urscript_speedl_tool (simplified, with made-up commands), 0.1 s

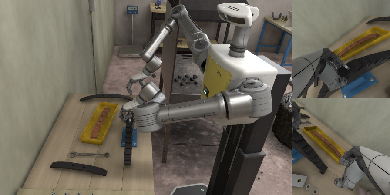R -27 780 1344, 0 100 0, -100 0 -2, 50, tips 13 17 134, 25 84 135, 7 84 135, -11 84 131. L -56 811 1089, 1 100 0, 100 -1 2, 31, tips 14 -25 134, 27 -71 135, 9 -72 135, -11 -46 60. Base. Camera 939, 3 52 86, 100 -5 0

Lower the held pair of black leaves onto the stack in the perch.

right: speedl(in_tool([0.000, 0.000, 0.000, 0.00, 0.00, 0.00]), a=5)
right: rq_move(132)
right: set_thumb([0.000, 0.000, 0.000])
right: set_index([0.000, 0.000, 0.000])
right: set_middle([0.000, 0.000, 0.000])
right: set_ring([0.000, 0.000, 0.000])
left: speedl(in_tool([0.000, 0.000, 0.000, 0.00, 0.00, 0.00]), a=5)
left: rq_move(216)
left: set_thumb([0.000, 0.000, 0.000])
left: set_index([0.000, 0.000, 0.000])
left: set_middle([0.000, 0.000, 0.000])
left: set_ring([0.000, 0.000, 0.000])
set_base([0.000, 0.000, 0.00])
